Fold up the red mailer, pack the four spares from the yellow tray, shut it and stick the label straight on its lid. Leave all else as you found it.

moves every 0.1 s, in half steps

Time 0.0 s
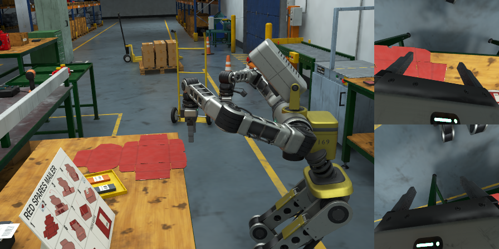C519 R541659709500600500490500401110e587616764 L497651634500600500490500401110e529612572

hold
R500496500 L500496500
R500488500e500488500 L500488500e500488500
R500476500e500476500 L500478500e500476500
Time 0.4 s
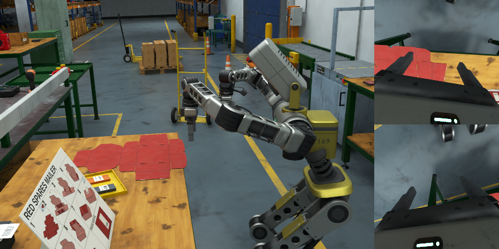C519 R541657709500600500490500401110e587615764 L497649634500600500490500401110e529612572

R500466500e500466500 L500466500e500466500
R500458500e500460500 L500458500e500460500
R500448500e499454498 L500448500e501454502
R500450500e499454498 L500450500e501454502
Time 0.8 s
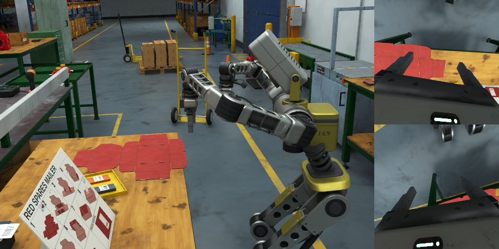C519 R541647709500600500490500401110e587606764 L497639634500600500490500400110e529603572

R500456500e500458500 L500456500e500456500
R500460500e500458500 L500460500e500458500
R500460500e500458500 L500460500e500458500
R500458500e500458500 L500458500e500458500
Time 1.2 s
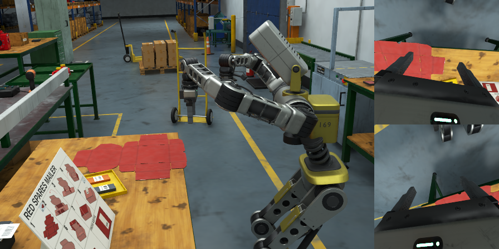C519 R541638709500600500490500401110e587597763 L497630634500600500490500400110e529593572

R500458500e500458500 L500456500e500458500
R500458500e500458500 L500456500e500458500
R500458500e500458500 L500458500e500458500
R500458500e500458500 L500460500e500458500
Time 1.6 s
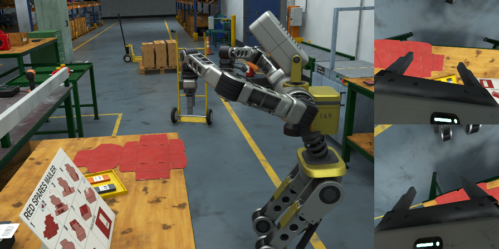C519 R541629709500600500490500401110e587588763 L497620634500600500490500400110e529584572

R500460500e500460500 L500460500e500460500
R500462500e500460500 L500462500e500460500
R500462500e500460500 L500462500e500460500
R500460500e500460500 L500460500e500460500
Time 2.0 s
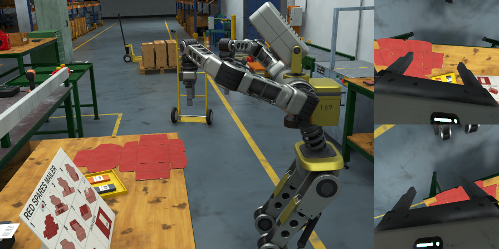C519 R541620709500600500490500401110e587579763 L497612634500600500490500400110e529575572

R500460500e500460500 L500460500e500462500
R500464500e500462500 L500462500e500462500
R500470500e501464502 L500470500e499464498
R500480500e501472502 L500480500e499472496
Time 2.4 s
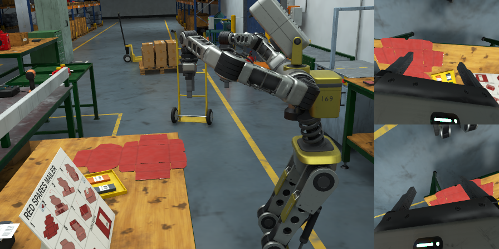C519 R541613709500600500490500401110e587571764 L497604634500600500490500401110e529567572

R500490500 L500492500
hold
hold
hold
hold
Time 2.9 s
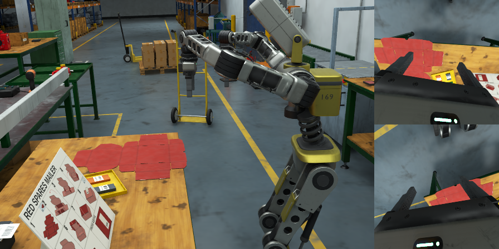C519 R541612709500600500490500401110e587569764 L497604634500600500490500400110e529566572

E501500
E516500
E545499
E579499
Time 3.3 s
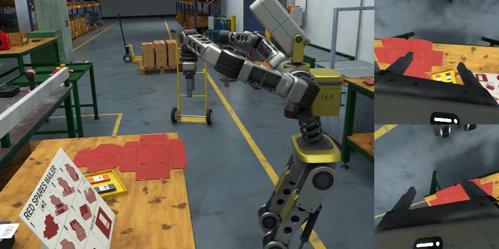C519 R541612709500600500490500401110e587569764 L497604634500600500490500400110e529566572

E605498
E615498
E604498
E576499
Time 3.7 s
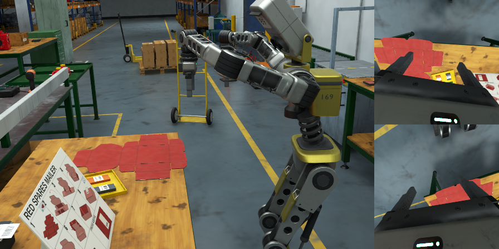C519 R541612709500600500490500401110e587569764 L497604634500600500490500400110e529566572

hold
hold
hold
hold
hold
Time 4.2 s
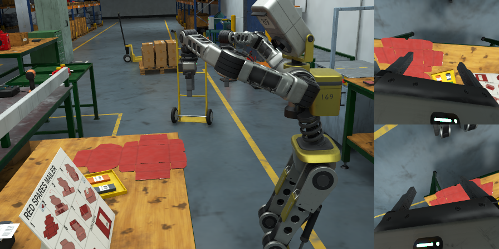C519 R541612709500600500490500401110e587569764 L497604634500600500490500400110e529566572

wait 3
L502500505503498499500
L506502511508496497500
L510506519513492494500e501500492
L515506527516488491500e500500494
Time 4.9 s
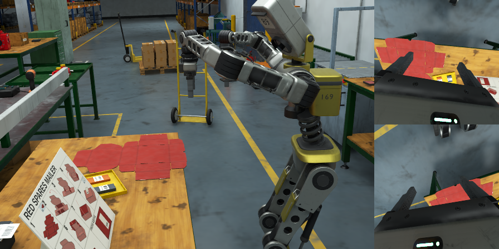C519 R541612709500600500490500401110e587569764 L498604637502600506493506400110e529566571

L520506538521482489500e499506491
L523504546527478485500e500506489
L528500550531474480500e501506487
L532494556534470475500e501506486
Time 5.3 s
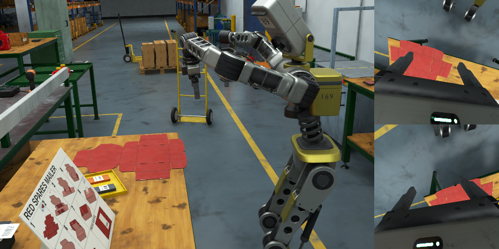C519 R541612709500600500490500401110e587569764 L503605646511596525511524404110e529567569

L533488563537464467500e499510487
L535478565540460460500e500510483
L534470567540454453500e501510481
L528458565539448444500e501512481
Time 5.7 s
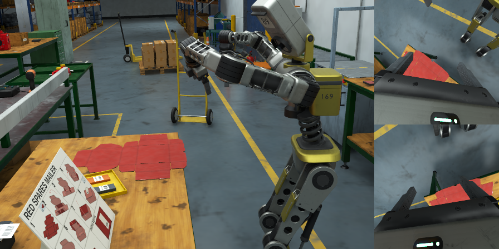C519 R541612709500600500490500401110e587569764 L510601660524579556548541422110e529569566

L521448562540446436500e502512479
L510440558539442427500e502514477
L494432549537440418500e505512476
L476430538535438411500e505514476
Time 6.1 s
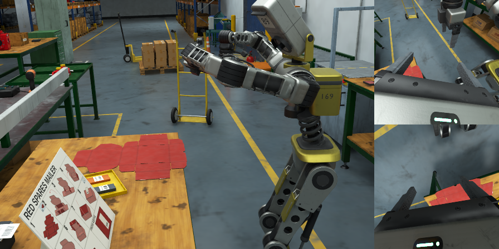C519 R541612709500600500490500401110e587569764 L513588672526545585591518462110e530571561

L460434525534438404500e506516474
L442444511534438397500e507516472
L423458498532438390500
L410478482532436386500
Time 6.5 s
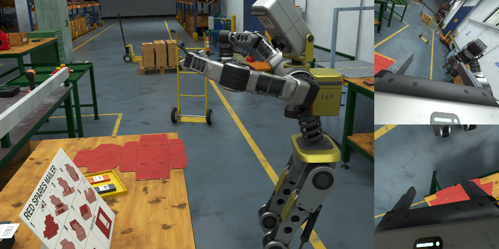C519 R541612709500600500490500401110e587569764 L500576675501509600586449504110e531574556

L404504466531436383500
L402530453531438383500
L406554439531436383500
L416580428528434384500
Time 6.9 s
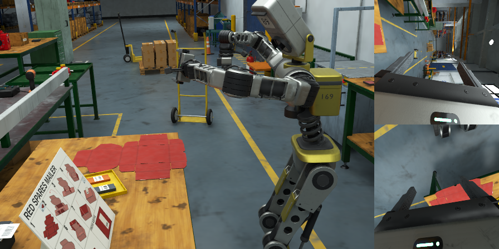C519 R541612709500600500490500401110e587569764 L480582666458505591510401510110e533578550

L436602421525434387500
L456620414523434393500
L482630409519432398500
L505632405515430403500e509514482
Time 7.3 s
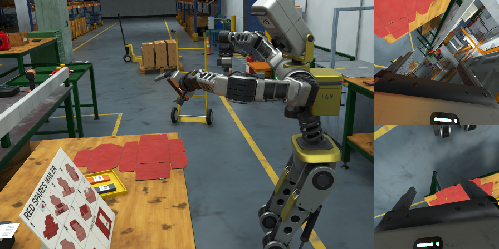C519 R541612709500600500490500401110e587569764 L470607647434537566436426477110e535581545

L526628407511430407500e512504481
L542618409508430413500e510504485
L554606412505430420500
L564592420503432426500
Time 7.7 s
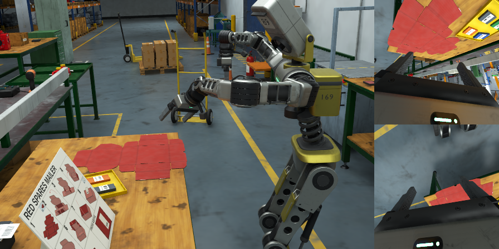C519 R541612709500600500490500401110e587569764 L479633627444575536428478435110e538583541

L570576426498434433500
L573560434494440439500
L573546441492448450500
L569536450490456455500
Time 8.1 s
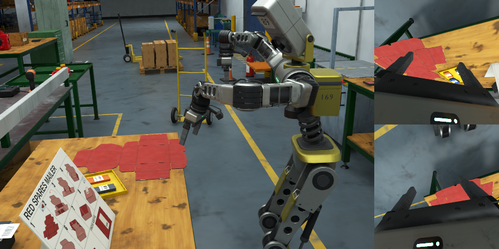C519 R541612709500600500490500401110e587569764 L495647612472595514460502408110e539585539

L564526458489462461500
L554518466489468468500
L545512473491476475500
L533506481492482482500
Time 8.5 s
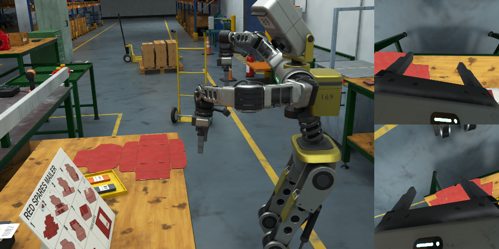C519 R541612709500600500490500401110e587569764 L507651605494600503484502401110e540586538

L522504487494488489500
L511502494496494494500
hold
hold
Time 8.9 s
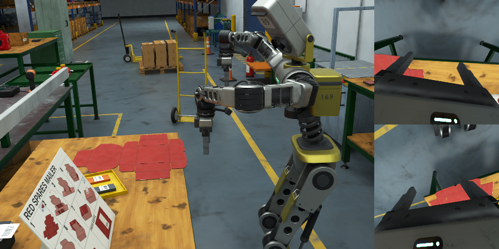C519 R541612709500600500490500401110e587569764 L510652603500600500490500400110e540586538

E499500
E485503
E459507
E428513
E409517
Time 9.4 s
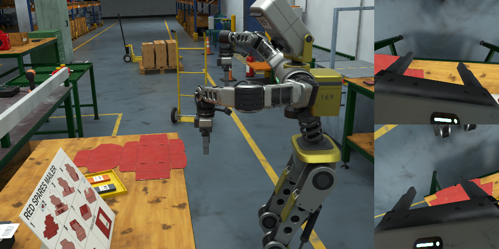C519 R541612709500600500490500401110e587569764 L510652603500600500490500400110e540586538

E410517
E434512
hold
hold
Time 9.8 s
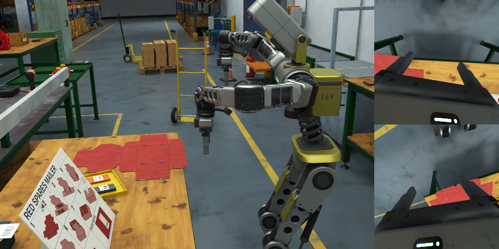C519 R541612709500600500490500401110e587569764 L510652603500600500490500400110e540586538

hold
hold
hold
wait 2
B496500495
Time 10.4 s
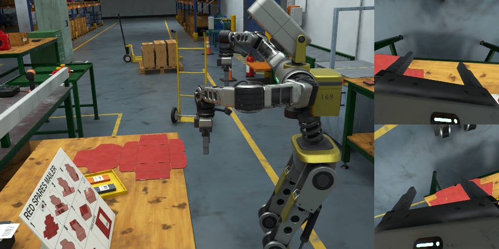C519 R541612709500600500490500401110e587569764 L510652603500600500490500400110e540586538

B485500482
B471501465
L504496501 B459502450
R506498501 B450503440
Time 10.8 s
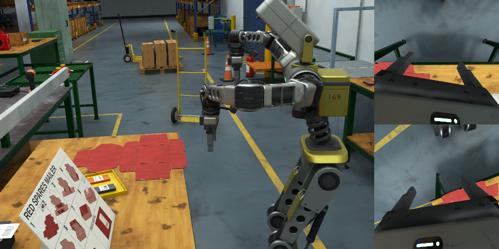C519 R558612714500600500481500402110e609569764 L518652611500600500481500402110e541586544

L500500502 B446503434
B445503434
L500500500 B449503438
B457502448
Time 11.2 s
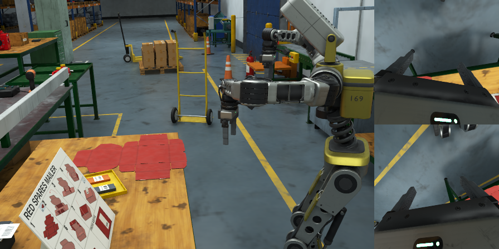C519 R597612719500600500462500408110e657569758 L537651626500600500462500408110e547586556

B469501461
L497502499 B483501478
B498501490
R493502499 L496502497 B512500488
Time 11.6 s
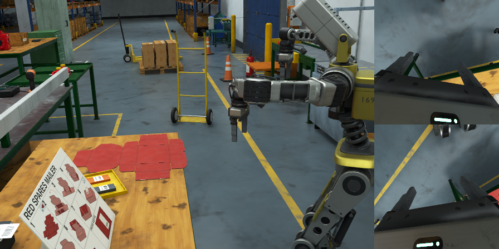C519 R613612719499600500454500411110e675569753 L545651631499600500455500411110e549586560

R494502501 B526499474
B538498458
R500502504 L498502505 B548498446
B555497437
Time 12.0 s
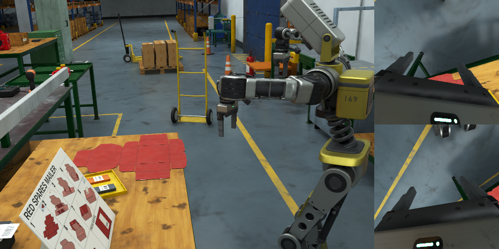C519 R610612731500600500445500417110e676569758 L533652651500600500445500417110e529586580

B560496431
R501500502 B562496429
L501500502500502500500 B560496431
B555496436
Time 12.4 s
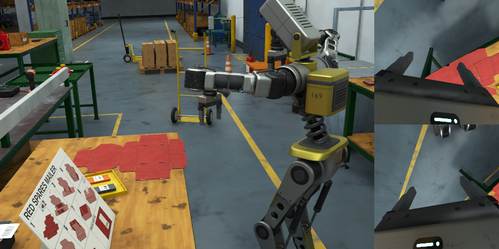C519 R610612753500600500428500430110e680569765 L518652691500600500428500430110e499586622

B548497445
B538498457
B526499470
R500498497 L500498497 B512500485
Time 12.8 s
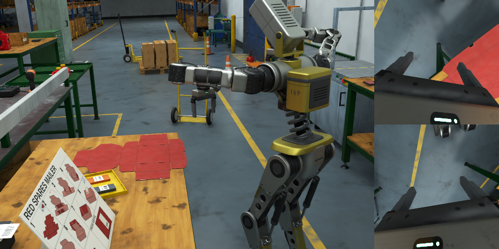C519 R612612767500600500420500441110e684569769 L513652718500600500419500441110e485586652

R500498497 L501498496500498500500 B504500500
B503500512
L498500499 B508500521
B513501530
